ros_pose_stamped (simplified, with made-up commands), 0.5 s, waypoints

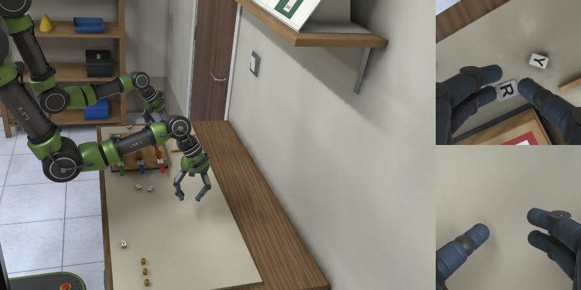R 600 -206 127, -12 -17 -98, -96 28 7, 35, tips 0 -27 146, 12 26 147, -12 25 147. L 576 397 73, 8 34 -94, 84 -54 -12, 16, tips 0 18 145, 12 -14 146, -12 -18 147. Base. Camera 320 -1244 957, 28 82 -51, 96 -27 10
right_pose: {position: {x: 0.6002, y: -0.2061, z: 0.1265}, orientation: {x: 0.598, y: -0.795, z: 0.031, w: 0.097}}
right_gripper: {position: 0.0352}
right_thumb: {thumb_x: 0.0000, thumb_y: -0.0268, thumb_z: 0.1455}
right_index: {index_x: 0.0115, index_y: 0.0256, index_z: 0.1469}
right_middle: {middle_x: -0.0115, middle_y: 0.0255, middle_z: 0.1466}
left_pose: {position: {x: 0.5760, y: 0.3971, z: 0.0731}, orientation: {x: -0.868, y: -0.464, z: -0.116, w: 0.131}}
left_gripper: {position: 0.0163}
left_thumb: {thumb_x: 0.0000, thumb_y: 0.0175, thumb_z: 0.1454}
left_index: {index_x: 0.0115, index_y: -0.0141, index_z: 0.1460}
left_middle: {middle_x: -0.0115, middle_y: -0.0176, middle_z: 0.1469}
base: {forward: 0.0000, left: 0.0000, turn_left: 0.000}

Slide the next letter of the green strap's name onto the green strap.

right_pose: {position: {x: 0.6003, y: -0.2058, z: 0.1264}, orientation: {x: 0.598, y: -0.795, z: 0.031, w: 0.097}}
right_gripper: {position: 0.0351}
right_thumb: {thumb_x: 0.0000, thumb_y: -0.0269, thumb_z: 0.1455}
right_index: {index_x: 0.0115, index_y: 0.0257, index_z: 0.1469}
right_middle: {middle_x: -0.0115, middle_y: 0.0256, middle_z: 0.1465}
left_pose: {position: {x: 0.5728, y: 0.4087, z: 0.0752}, orientation: {x: -0.982, y: 0.043, z: -0.174, w: 0.057}}
left_gripper: {position: 0.0001}
left_thumb: {thumb_x: 0.0000, thumb_y: 0.0108, thumb_z: 0.1431}
left_index: {index_x: 0.0115, index_y: -0.0101, index_z: 0.1441}
left_middle: {middle_x: -0.0115, middle_y: -0.0094, middle_z: 0.1438}
